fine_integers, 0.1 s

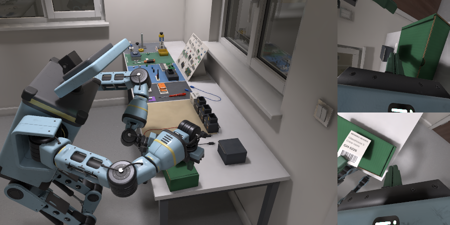R 627 -180 900, 8 12 -99, 81 -59 0, 0. L 550 -61 883, 94 -12 -33, -34 -8 -94, 0. Base. Camera 498 -1103 1746, 3 85 -53, 100 -3 1
62740,-18016,90018,-27318,-13949,-2002,37,54966,-6136,88314,-14902,14886,-11839,24,0,0,0

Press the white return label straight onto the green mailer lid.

62360,-15359,89318,-27317,-13961,-1994,518,54912,-6005,87737,-15152,14989,-11810,0,-3,-13,0
